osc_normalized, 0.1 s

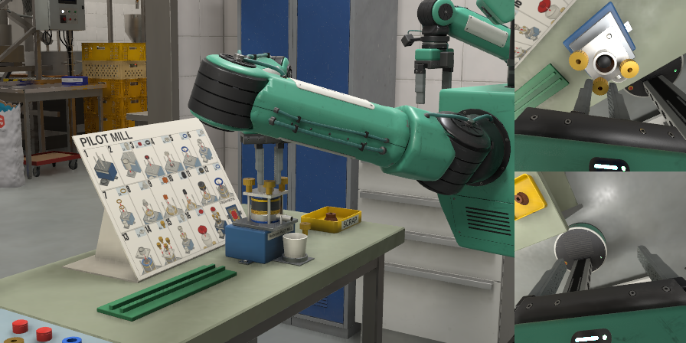R 417 -284 304, -1 -1 -100, 0 -100 1, 110. L 452 282 170, 0 0 -100, -58 -81 0, 24. Camera -549 1366 440, 68 -71 -17, -72 -69 0

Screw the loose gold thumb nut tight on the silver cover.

[0.000, 0.000, 0.000, 0.000, 0.000, 0.000, -1.00, 0.000, 0.000, 0.000, 0.000, -0.003, -0.348, 1.00]
